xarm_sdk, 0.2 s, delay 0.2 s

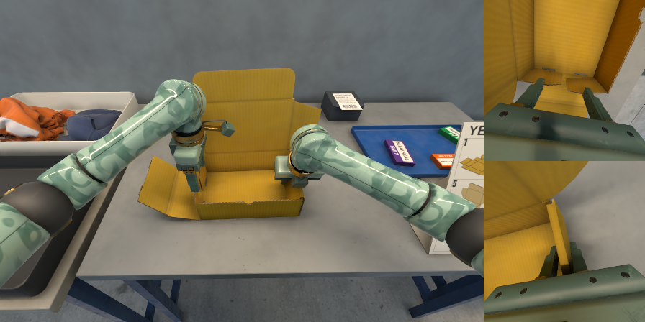R 540 -135 34, 38 2 -93, 1 -100 -1, 23. L 515 112 89, 0 -1 -100, -100 5 0, 75. Base. Head 0 46. Camera 145 0 518, 70 0 -72, 0 -100 0
right.set_servo_cartesian([540.1, -135.1, 33.9, -179.1, -22.0, 0.1])
right.set_gripper_position(180)
left.set_servo_cartesian([514.9, 111.9, 88.5, -180.0, -0.4, -92.7])
left.set_gripper_position(579)
base.move(0.0, 0.0, 0.0)
head.move(-0.1, 45.8)

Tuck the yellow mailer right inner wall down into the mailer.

right.set_servo_cartesian([541.6, -136.3, 33.3, -179.2, -22.0, 0.1])
right.set_gripper_position(103)
left.set_servo_cartesian([514.4, 110.6, 80.1, -180.5, -0.5, -92.8])
left.set_gripper_position(588)
base.move(0.0, 0.1, 0.0)
